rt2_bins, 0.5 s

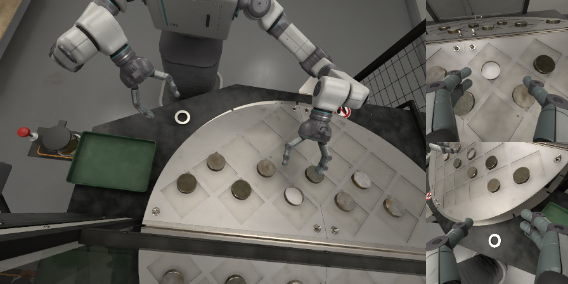R 592 -23 292, 35 59 -72, 69 -69 -23, 83, tips 0 -51 146, 12 49 146, -12 49 146. L 718 440 249, 81 -6 -58, -13 -99 -8, 90, tips 0 55 146, 12 -52 147, -12 -52 147. Camera 895 100 880, -32 7 -94, -10 99 11

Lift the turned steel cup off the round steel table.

0 142 150 120 104 151 105 143 128 142 127 128 117 127 128 117 127 170 138 95 136 133 137 94 128 124 128 128 130 128 128 130 128
